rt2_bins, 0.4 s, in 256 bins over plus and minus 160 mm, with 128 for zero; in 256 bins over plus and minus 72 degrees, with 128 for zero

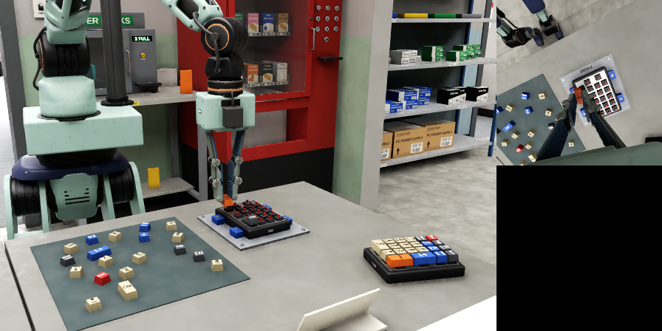R 491 234 70, 0 0 -100, 3 100 0, 15. Camera 1341 -91 385, -88 38 -28, 40 92 0

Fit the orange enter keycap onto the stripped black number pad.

0 121 134 127 128 127 142 235
